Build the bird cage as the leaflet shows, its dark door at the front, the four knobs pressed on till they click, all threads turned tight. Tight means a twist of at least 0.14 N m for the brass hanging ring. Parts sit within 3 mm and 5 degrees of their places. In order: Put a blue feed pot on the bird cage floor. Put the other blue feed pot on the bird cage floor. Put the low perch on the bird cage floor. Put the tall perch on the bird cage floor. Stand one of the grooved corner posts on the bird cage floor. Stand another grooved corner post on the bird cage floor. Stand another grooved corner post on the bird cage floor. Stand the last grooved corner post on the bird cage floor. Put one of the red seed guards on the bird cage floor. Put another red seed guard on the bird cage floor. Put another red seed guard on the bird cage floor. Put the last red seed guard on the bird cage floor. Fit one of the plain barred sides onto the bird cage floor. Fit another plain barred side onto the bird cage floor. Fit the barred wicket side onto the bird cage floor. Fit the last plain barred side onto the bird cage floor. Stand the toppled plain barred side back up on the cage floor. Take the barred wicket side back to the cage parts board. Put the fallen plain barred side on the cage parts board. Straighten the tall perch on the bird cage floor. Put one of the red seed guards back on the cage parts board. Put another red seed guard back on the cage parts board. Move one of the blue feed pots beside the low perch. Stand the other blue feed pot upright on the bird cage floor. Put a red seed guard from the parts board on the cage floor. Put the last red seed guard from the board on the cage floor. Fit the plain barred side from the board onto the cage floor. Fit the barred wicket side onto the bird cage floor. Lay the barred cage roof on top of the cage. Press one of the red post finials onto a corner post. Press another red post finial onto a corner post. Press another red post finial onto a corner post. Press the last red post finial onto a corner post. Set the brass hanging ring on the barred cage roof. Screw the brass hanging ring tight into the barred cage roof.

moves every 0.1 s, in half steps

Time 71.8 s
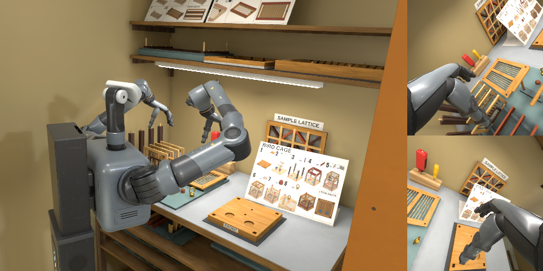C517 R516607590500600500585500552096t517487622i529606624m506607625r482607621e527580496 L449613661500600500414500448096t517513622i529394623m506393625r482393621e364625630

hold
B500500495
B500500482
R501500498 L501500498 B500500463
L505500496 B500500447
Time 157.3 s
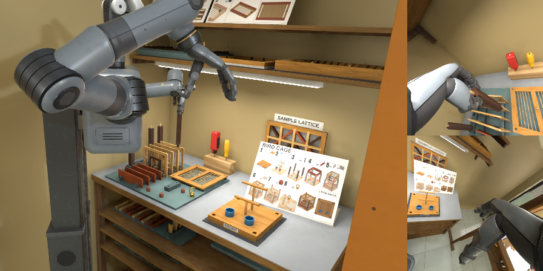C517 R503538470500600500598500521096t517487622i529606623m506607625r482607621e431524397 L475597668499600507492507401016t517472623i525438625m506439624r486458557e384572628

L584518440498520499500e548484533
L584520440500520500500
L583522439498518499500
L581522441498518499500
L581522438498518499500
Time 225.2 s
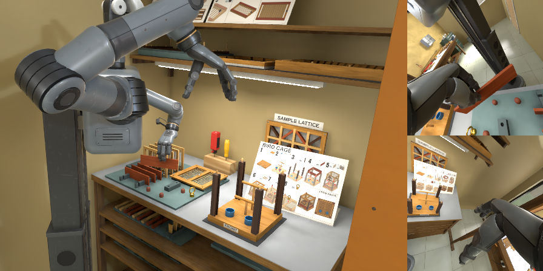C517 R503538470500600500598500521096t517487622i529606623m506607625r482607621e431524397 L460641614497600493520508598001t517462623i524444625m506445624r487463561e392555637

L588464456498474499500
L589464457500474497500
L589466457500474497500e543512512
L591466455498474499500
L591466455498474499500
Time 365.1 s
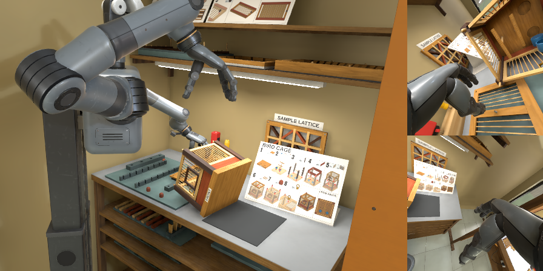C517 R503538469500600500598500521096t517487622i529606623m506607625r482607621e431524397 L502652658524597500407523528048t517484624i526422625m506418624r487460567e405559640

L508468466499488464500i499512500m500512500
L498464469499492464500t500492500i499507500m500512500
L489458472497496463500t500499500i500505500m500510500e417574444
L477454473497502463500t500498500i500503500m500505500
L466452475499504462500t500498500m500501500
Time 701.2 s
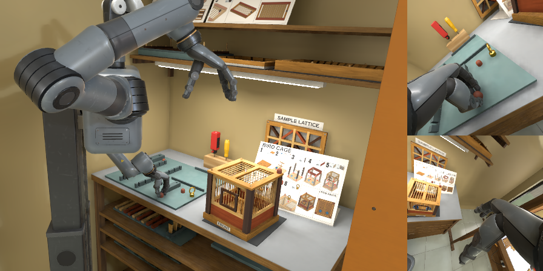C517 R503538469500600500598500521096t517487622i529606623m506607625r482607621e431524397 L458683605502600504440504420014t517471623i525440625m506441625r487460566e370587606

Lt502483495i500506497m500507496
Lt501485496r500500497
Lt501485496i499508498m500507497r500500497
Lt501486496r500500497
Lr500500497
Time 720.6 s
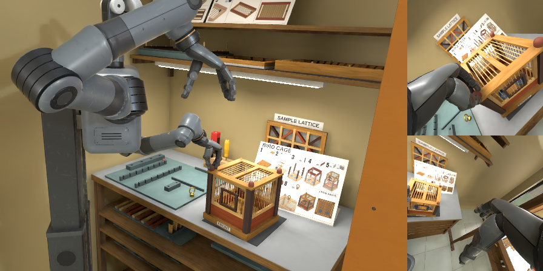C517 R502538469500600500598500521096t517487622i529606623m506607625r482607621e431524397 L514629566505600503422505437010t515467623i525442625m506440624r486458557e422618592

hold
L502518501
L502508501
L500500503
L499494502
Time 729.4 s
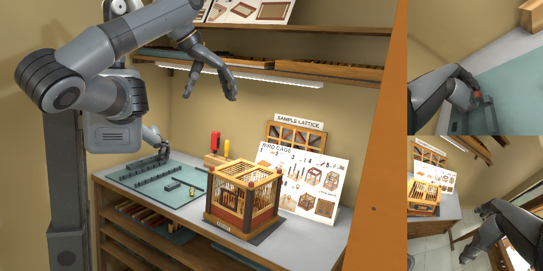C517 R503538470500600500598500521096t517487622i529606623m506607625r482607621e431524397 L448683719501600503463503407015t517471624i525439625m506439625r487460567e402590627

Lt500501500i500505500m500500499
Lt500495499i500502499m500503498
Lt501488497i500503498m500505498r500500498
Lt501486496i500503498m500506498r500500497
Lt501488497
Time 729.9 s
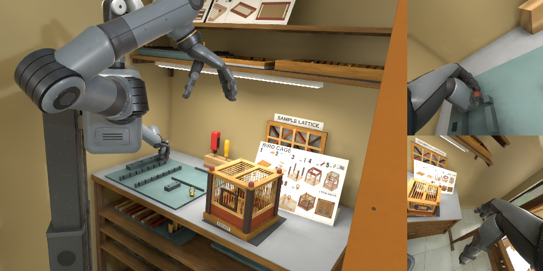C517 R503538469500600500598500521096t517487622i529606623m506607625r482607621e431524397 L448683719501600503463503407013t517470623i525441624m506440624r487460565e402590627

Li500505498r500500497
Lr500500497
Lm500506498
L500496500r500500497
L501478498
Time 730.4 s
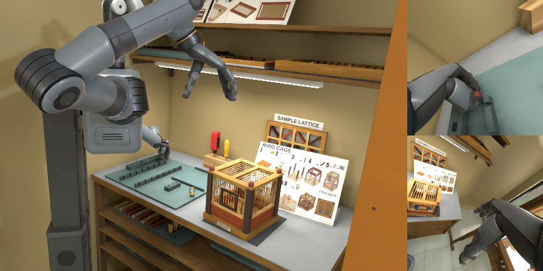C517 R503538470500600500598500521096t517487622i529606623m506607625r482607621e431524397 L448683719501600503463503407013t517470623i525441624m506440625r487460561e402589627

L505456494
L521440476500502500500r500499498
L539436454497506500500t501488497m500507497r500499498
L553440439497506500500t501487496i500506498r500499498
L562448429497508500500t501485495i499507498m500508496r500499498e468472499
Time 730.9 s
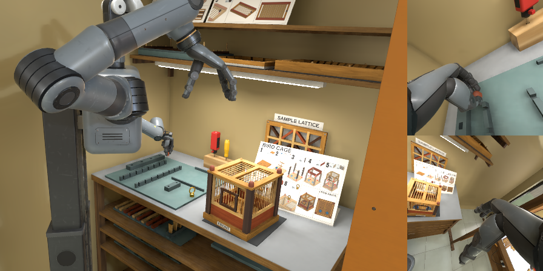C517 R503538470500600500598500521096t517487622i529606623m506607625r482607621e431524397 L455668710500600503461503408012t517469623i525441624m506440625r487459558e390582627

L566456424497508500500r500499499e478480499
L569460424496508502500e489484502
L567462423496508502500t501486496r500499500e496490502
L567462423497506500500e502494504
L567462423497506500500
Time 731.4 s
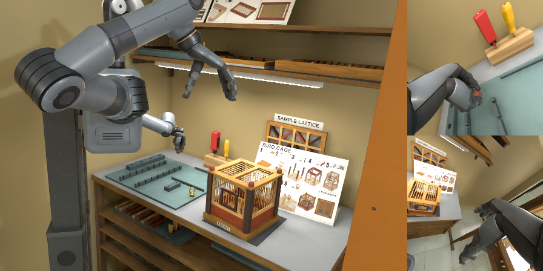C517 R503538470500600500598500521096t517487622i529606623m506607625r482607621e431524397 L474657689500600501455501411012t517469623i525441624m506440625r486457557e387578627

L568462421497506500500
L567462423499506502500
L566464424499506502500
L566462424499506502500e530504513
L567464423497506500500e536506515
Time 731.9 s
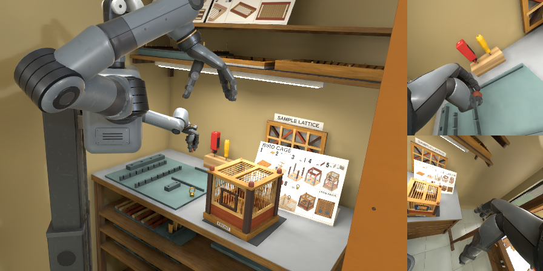C517 R503538470500600500598500521096t517487622i529606623m506607625r482607621e431524397 L492646668499600500450499413012t517469623i525441624m506440624r486457557e393580629

L567464423e543512512
L567464423500504500500e547518510
L567464423500504500500e554520508
L567466423500504500500e561522505
L567466423500504500500e568524503
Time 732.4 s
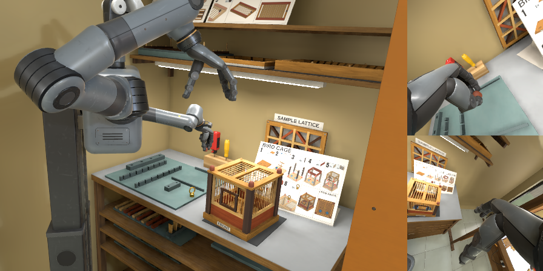C517 R503538470500600500598500521096t517487622i529606623m506607625r482607621e431524397 L511637646499600500447500415012t517469623i525441624m506440624r486457557e407585631

L568468421498504499500e571524498
L567466423498504499500
L567466423501504498500
L567466423501504498500
L567466423501504498500
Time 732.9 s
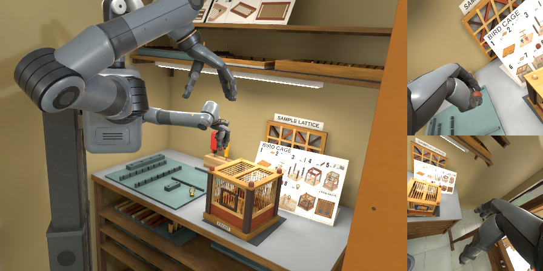C517 R503538470500600500598500521096t517487622i529606623m506607625r482607621e431524397 L530627625500600501444501417012t517469623i525441624m506440624r486457557e428591629

L568466421501506498500
L567468423
L562478427501504498500
L555492436502504497500e569500471
L535510459
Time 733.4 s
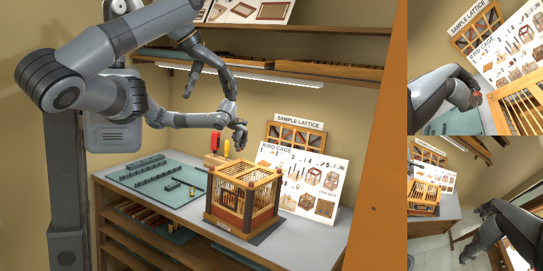C517 R503538469500600500598500521096t517487622i529606623m506607625r482607621e431524397 L547621605501600503441503420012t517469623i525441624m506440624r486457557e451594621

L515524484
L502520497
hold
hold
hold
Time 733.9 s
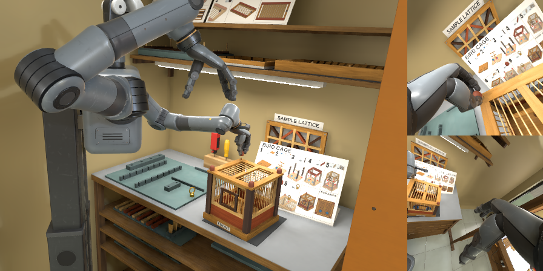C517 R503538470500600500598500521096t517487622i529606623m506607625r482607621e431524397 L549624602502600503440503420012t517469623i525441624m506440624r486457557e452595619

hold
L500506500
L500512500
L500514500
L500512500
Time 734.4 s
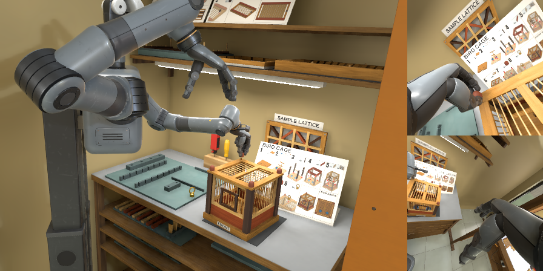C517 R503538470500600500598500521096t517487622i529606623m506607625r482607621e431524397 L549626602502600503440503420012t517469623i525441624m506440624r486457557e452595619

L500512500
L498512499
hold
hold
hold
hold
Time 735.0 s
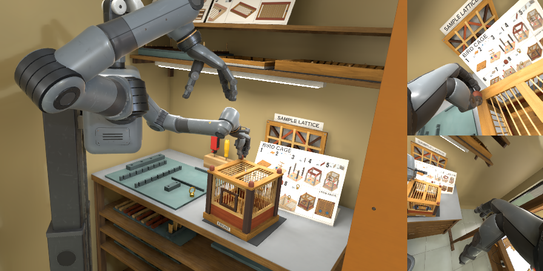C517 R503538470500600500598500521096t517487622i529606623m506607625r482607621e431524397 L549628602502600503440503420012t517469623i525441624m506440624r486457557e451596619

Lt501477492i499511496m500512495
L500502500t503470488i499515494m500516493
L500508500t503469487i499516494m500516492
L500516500m500517492
L500524500
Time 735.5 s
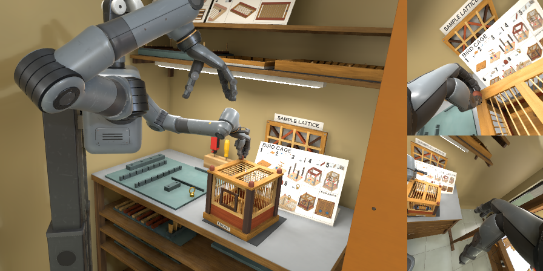C517 R503538469500600500598500521096t517487622i529606623m506607625r482607621e431524397 L549629602503600503440504420010t516468623i525442624m506440625r486457557e451596618

L499528502
L499528502
Lt504469486
L499516502
L499506502
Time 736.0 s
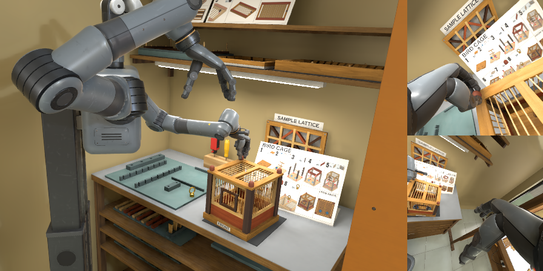C517 R502538469500600500598500521096t517487622i529606623m506607625r482607621e431524397 L549629602503600504440505420010t516468623i525442624m506441624r486457557e451596618

L499500502
L499492502
hold
L500494500
Lt505472488m500518491
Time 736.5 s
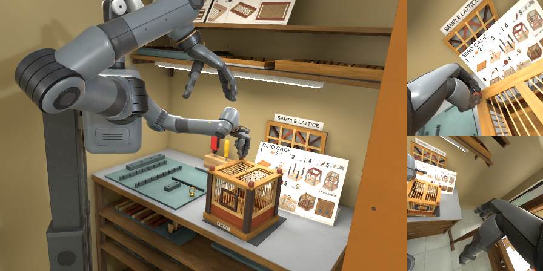C517 R503538469500600500598500521096t517487622i529606623m506607625r482607621e431524397 L549628602502600503440503420007t516466622i524444624m506440625r486457557e451596618

Lt504478492i499509496m500515492
Lt504481493i499508497m500514493
hold
hold
Lt503485495i500506498m500510495
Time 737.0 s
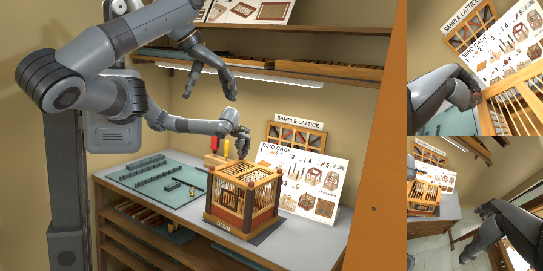C517 R503538469500600500598500521096t517487622i529606623m506607625r482607621e431524397 L549628602502600503440503420007t516466622i524444624m506440625r486457557e451596618

Lt501495498i500502499m500504498
Lt500501500i500499500m500499500
Lt500501500i500499500
Lt500501500i500498500m500498500
Lt500502500i500498500m500498500
Lt500505500i501493500m500493500r500501502
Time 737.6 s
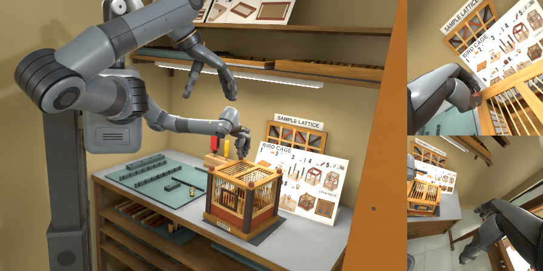C517 R503538469500600500598500521096t517487622i529606623m506607625r482607621e431524397 L549628602502600503440503420013t516469623i525442624m506438625r486457557e451596618

Lt501511500i501485500m500489499r500501505
Lt501509501r500501505
Li501492501r500501505
Lm500498500r500501505
Lr500501504
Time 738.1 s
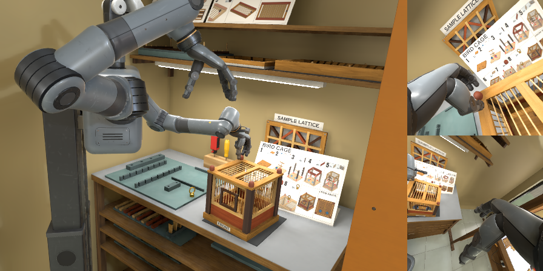C517 R503538469500600500598500521096t517487622i529606623m506607625r482607621e431524397 L549628602502600503440503420036t517480624i526427625m506427624r487459564e451596618

L500498500r500501503
L500480500
L499462502500502500500e508486509
L489456504500508500500e497482518
L480462507499516502500
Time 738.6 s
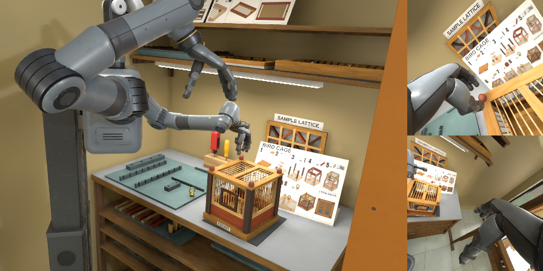C517 R503538469500600500598500521096t517487622i529606623m506607625r482607621e431524397 L548621603502600503438504421036t517480624i526427625m506427624r487460566e451594620

L469486515498524503500
L461508519498532503500
L457522518499536502500
L458528516499536502500
L460530513498534503500
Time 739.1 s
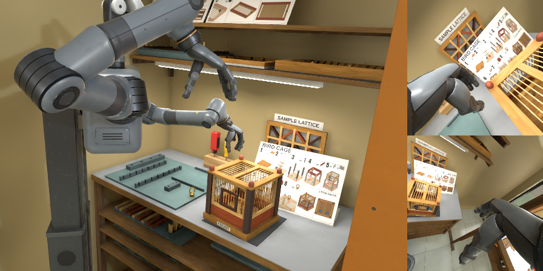C517 R503538470500600500598500521096t517487622i529606623m506607625r482607621e431524397 L538623607500600501418501443036t517480624i526427625m506427624r487460566e435591629

L464530511498534503500e438474526
L466530509499536502500
L467530508499536502500
L468532503499536502500
L469532505499534502500
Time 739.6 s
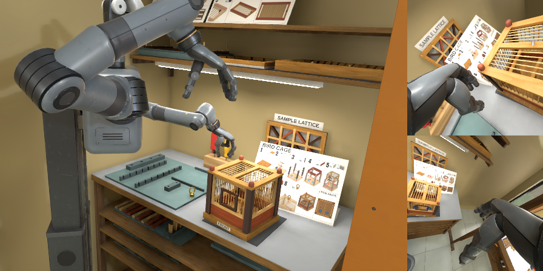C517 R503538469500600500598500521096t517487622i529606623m506607625r482607621e431524397 L529632609498600500403498474036t517480624i526427625m506427624r487460566e420583634

L470530503499534502500
L472530501500536500500
L472530501500536500500
L473528503499534502500
L474528501499534502500
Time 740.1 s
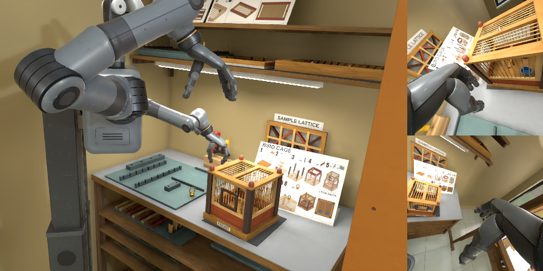C517 R503538469500600500598500521096t517487622i529606623m506607625r482607621e431524397 L521640610498600501400498507036t517480624i526427625m506427624r487460566e413575638

L476528499499536502500
L474528498499536502500
L476526499500536500500
L476524499500534500500
L476522499500534500500
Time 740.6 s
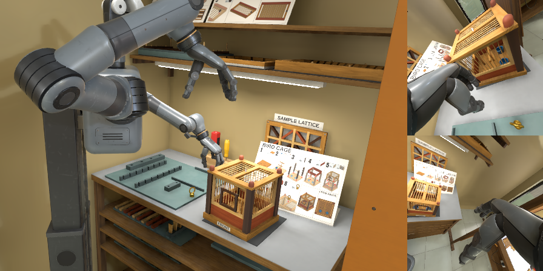C517 R503538470500600500598500521096t517487622i529606623m506607625r482607621e431524397 L514648610497600502409497540036t517480624i526427625m506427624r487460566e413565641

L474522501500536500500
L474520501497536500500
L472520501499536502500
L474518501500536500500
L474516501498536499500
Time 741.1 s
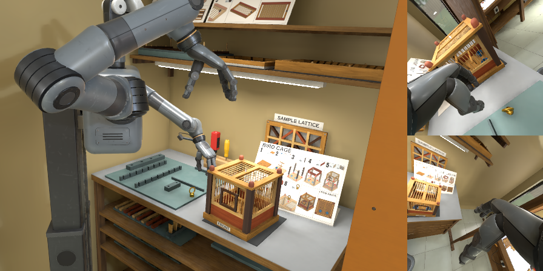C517 R503538470500600500598500521096t517487622i529606623m506607625r482607621e431524397 L507653610498600502427497569036t517480624i526427625m506427624r487460566e416560642

L472514501498536499500
L470516503500536500500
L470518503499536502500e506508499
L472520504497536500500
L472526504498534499500
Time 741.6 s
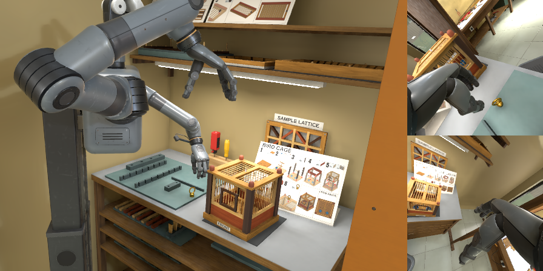C517 R503538469500600500598500521096t517487622i529606623m506607625r482607621e431524397 L499658611500600501455499589036t517480624i526427625m506427624r487460566e417562642

L475538504500530500500
L479548502500526500500
L486546502500516500500
L496536502
L500520500
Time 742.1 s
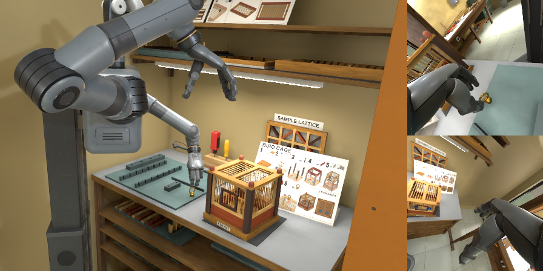C517 R503538470500600500598500521096t517487622i529606623m506607625r482607621e431524397 L494669611500600500473500596036t517480624i526427625m506427624r487460566e418571640

hold
hold
hold
hold
hold
L500506500500506500500
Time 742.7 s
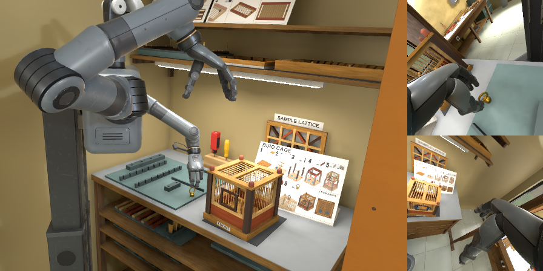C517 R503538470500600500598500521096t517487622i529606623m506607625r482607621e431524397 L494670611500600501473499596036t517480624i526427625m506427624r487460566e418571639

L500512500499510502500
L500526500499510502500
L500538500500506500500
L500542500
L500542500
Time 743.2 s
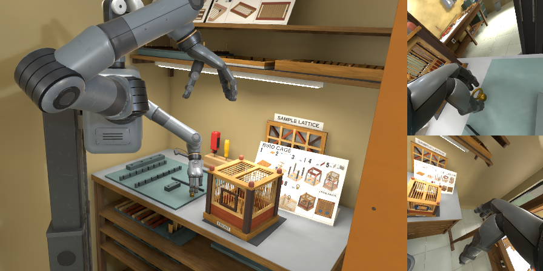C517 R503538470500600500598500521096t517487622i529606623m506607625r482607621e431524397 L494679611499600500479500598036t517480624i526427625m506427624r487460566e421578637

L500536500
L500526500
L500514500
hold
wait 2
Lt500494500i499506500m500505500
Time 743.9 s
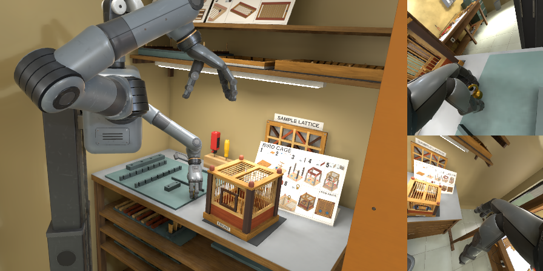C517 R503538469500600500598500521096t517487622i529606623m506607625r482607621e431524397 L494684611499600500479500598036t517480624i526427625m506427624r487460566e422582635

hold
Li499506500
Lt500495500i499506500m500505500
Lt500496500i499506500
Lt500496500i499507500m500505500
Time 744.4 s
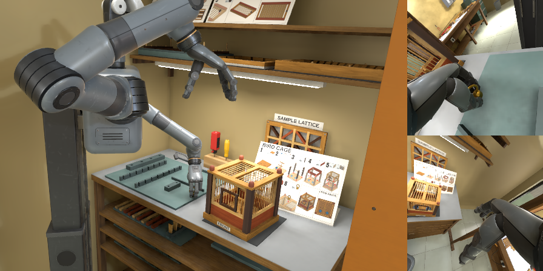C517 R503538469500600500598500521096t517487622i529606623m506607625r482607621e431524397 L494684611499600500479500598019t517472624i525437625m506435624r487460566e422582635

Lt500495500i500502499m500505500
Lt500500499m500505500
Lt500500499i500500499m500505500
Lm500502500
Lt501492498i500503499m500501499
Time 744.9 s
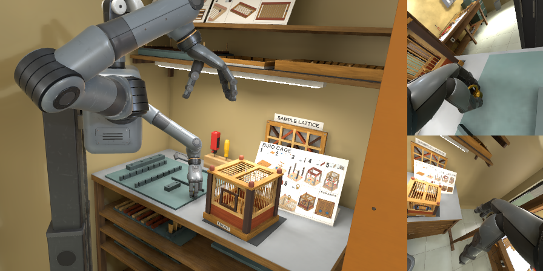C517 R503538470500600500598500521096t517487622i529606623m506607625r482607621e431524397 L494684611499600500479500598017t516472623i525438625m506440625r487460566e422582635

Lt501486497i500505498m500502498r500500497
Lt501490499i500504499m500501499
Lt501492499i500505499m500503499r500500497
Lt501491498i499506499m500505498r500500497
Lt501490497i499507498r500500497
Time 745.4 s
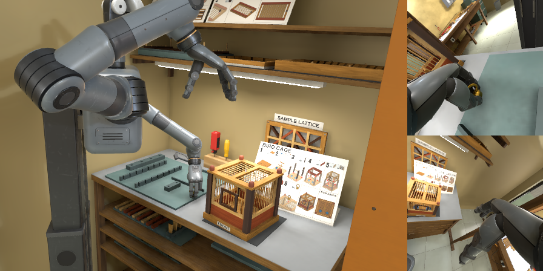C517 R503538470500600500598500521096t517487622i529606623m506607625r482607621e431524397 L494684611499600500479500598013t517468623i525438625m506440624r487460562e422582635

Lt501489497i499507498m500506498r500500497
L500488500r500500497
L500468500t501489497i499508498
L502444497t501488497r500499498e491458518
L508420493500498500500r500499498
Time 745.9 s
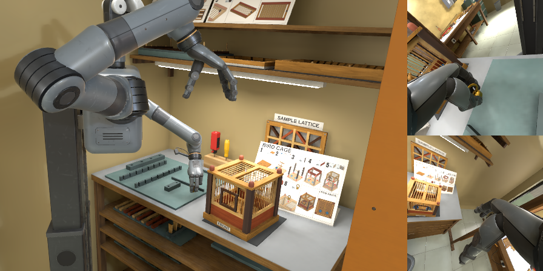C517 R503538470500600500598500521096t517487622i529606623m506607625r482607621e431524397 L494675611500600500479500598013t517468624i525438625m506440624r487459558e421577637

L515408486500496500500t501487496m500506497
L523406479499492502500t502485495i499508497r500499499
L533406472497488500500i499509497m500507497
L542410464498486499500r500498499
L547414460500484500500
